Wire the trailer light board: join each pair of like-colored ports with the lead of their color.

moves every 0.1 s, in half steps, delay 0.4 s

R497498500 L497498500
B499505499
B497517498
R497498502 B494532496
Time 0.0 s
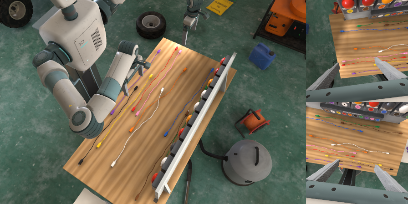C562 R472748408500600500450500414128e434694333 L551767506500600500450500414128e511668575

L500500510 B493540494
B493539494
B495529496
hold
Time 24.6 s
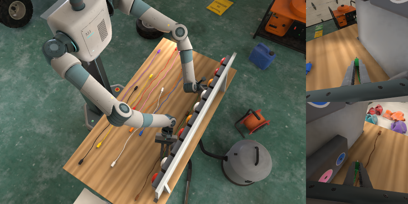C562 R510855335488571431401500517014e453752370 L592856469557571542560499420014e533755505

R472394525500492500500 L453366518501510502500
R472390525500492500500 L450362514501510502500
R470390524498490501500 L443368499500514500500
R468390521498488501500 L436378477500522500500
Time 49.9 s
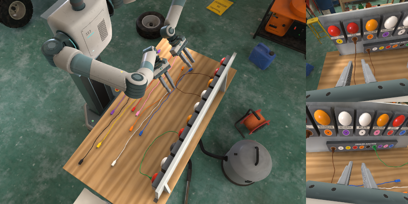C562 R525807435549571450428500430032e475725393 L558799477560571463448500414032e537721579

hold
B498496500
B494484499
B488469499
B484459499
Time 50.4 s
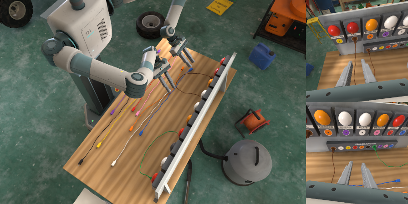C562 R525807435549571450428500430032e475725393 L558799477560571463448500414032e537720578

L486490488502500499500 B483457498
B486464498
B492479499
hold
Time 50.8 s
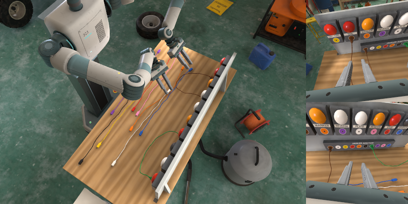C562 R519808430549571449428499430032e469725389 L552800473560571463448499415032e533720574

L514508514
hold
hold
hold
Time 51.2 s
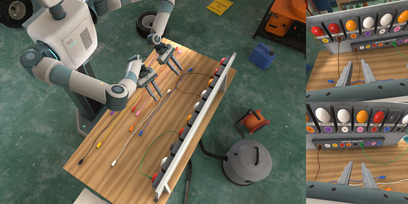C562 R505807419549571450428501430032e456725379 L538798461561571464448501415032e520720564

hold
hold
hold
hold
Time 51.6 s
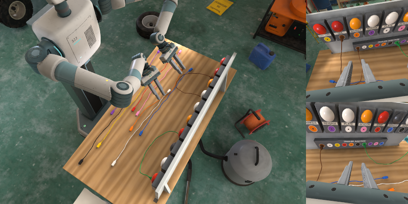C562 R508807422549571449428499431032e457725380 L542799465560571463448499415032e521720565

hold
hold
hold
R492500493500502500500 L498500501500498500500
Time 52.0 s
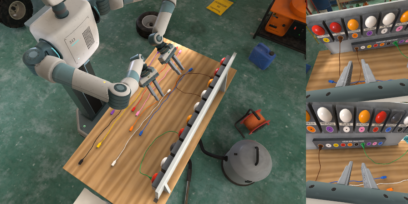C562 R507807420549571449428500431032e457725379 L541799463560571463448500415032e520720564

R483512478500514500500 L511514520500486500500
R466528458500528500500 L525532541500472500500
R453540438500540500500e494522492 L535546557500460500500
R447546427500544500500e494518492 L539552561500456500500
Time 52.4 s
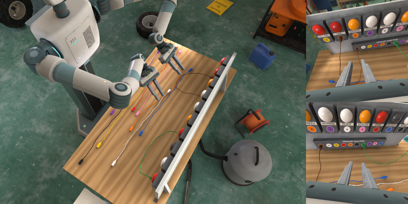C562 R507807421549571449428500431032e457725379 L541799463560571463448500415032e521720564

R443548423500546500500 L538554564502454499500
R442550424500548500500 L538554567502452499500
R440550425500548500500e481542477 L539554568500452497500
R440548425499550498500e488526484 L539554568500452497500
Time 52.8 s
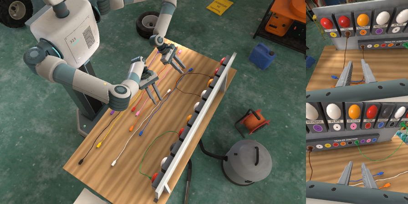C562 R502812414540571443418500442032e456728378 L545804470565571472461500408032e520723564

R440548428499548498500e486524483 L538554570500452500500
R441550429500548500500e481528477 L537554568500452500500
R439554431500548500500 L537554568500452500500
R440558435500548500500 L534556568502452499500
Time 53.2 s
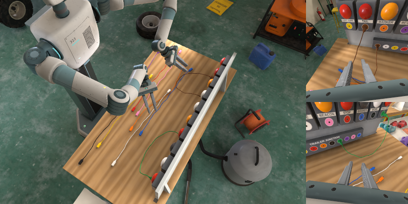C562 R494820401524571434406500466032e454732375 L552814481570571491487500401032e520729562

R441568442500548500500 L532558566502452499500
R447576453500546500500 L530562563502454499500
R455580469500540500500 L525572560500454500500
R465576485500532500500 L519580556500456500500e499548460
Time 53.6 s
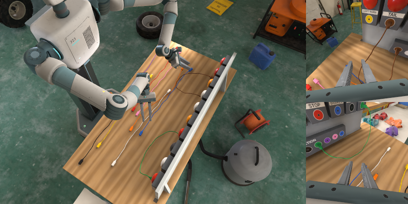C562 R484829390505571430400500493032e451737371 L558823492570571510514500401032e520734560

R476552496500520500500 L511582542499462498500e499548457
L503576529499470498500
L497550515500482500500
hold
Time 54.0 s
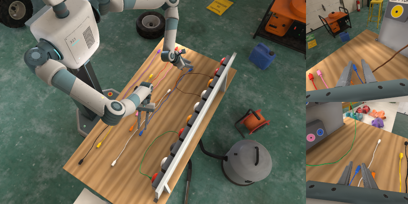C562 R477841382487571431402500518032e446747369 L563834502565571528540500408032e520741557

hold
hold
R497500500 L497498500
hold
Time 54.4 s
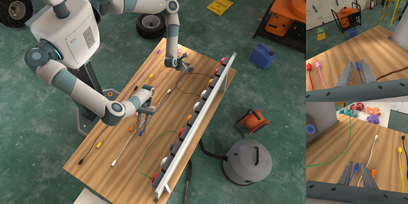C562 R475846382482571431403500525032e445752370 L565846507560571538554500416032e520748551

hold
hold
R498498501
hold
hold
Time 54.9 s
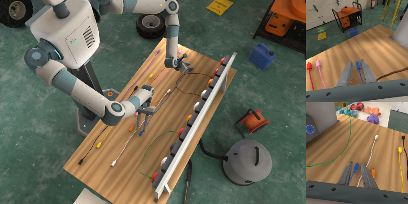C562 R475847382482571431403500525032e445752370 L564846508559571539555500416032e520749550

hold
hold
R495522494500504497500 L503520500499510498500
R494542489500506497500 L507542502499518498500
R493552488 L509554505499520498500
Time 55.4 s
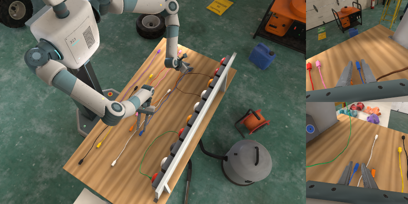C562 R475847382482571431403500524032e445752370 L564846508559571539554500416032e520749550

R497544490500504500500 L508546504
R497528493 L502528503
L500512500500502500500
hold
R497500500
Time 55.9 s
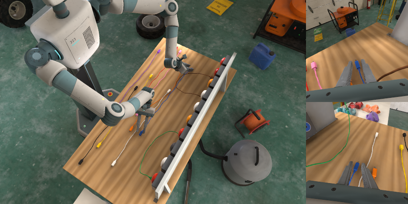C562 R474852381481571432404500527032e444756371 L566852508562571534549500413032e519751551

hold
R498500501502500499468 L497498500500500500468
hold
R497498500
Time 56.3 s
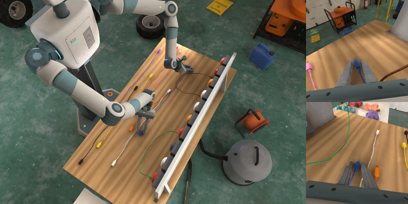C562 R474855380480571432404500528032e444758372 L566856508563571532546500411032e518752551

hold
hold
hold
R488478507 L479472509
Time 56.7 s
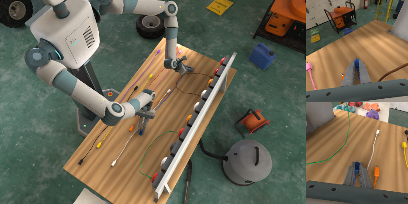C562 R474856380481571432404500528014e444758372 L566856508563571532546500411014e518752551

R477458516500498500500 L459446520500504500500
R463436527500492500500 L431426535500510500500
R457428532497486500500 L413424544500516500500
R461438528498482501500 L414438543502518499500
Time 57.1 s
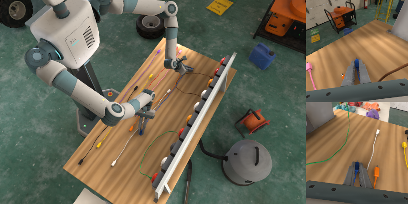C562 R474856380481571433404500528014e444758372 L566856508563571532546500411014e518752551

R474456518498482501500 L431450532502518499500
R484472512498484501500 L448462521502516499500e492472537
R490478510500484500500 L456466512500516500500e504458517
R490476510500484500500 L456464509500516500500e523430487
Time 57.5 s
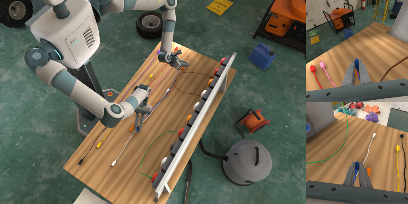C562 R469846384485571432403501523014e444753368 L556845513565571528541499409014e517747560

R494464515500480500500 L456446497500520500500e537402463
R497448518500476500500e522448505 L458424483500524500500e541380442
R505436519500472500500e529428510 L459412456503528500500e541390439
R513430513500468500500e528420506 L462418423503528500500e526436449
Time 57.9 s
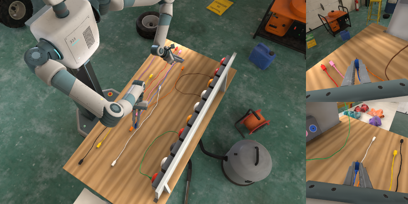C562 R467841387491571430401501513014e444750367 L547839517568570522531499405014e515742569

R522438502498464501500 L467432391503528500500e516490456
R533452484498462501500 L471450367502528499500e512532454
R541468465500460500500 L473464355500526500500e514544440
R546484448500462500500e477460455 L474472349499526498500e518538414
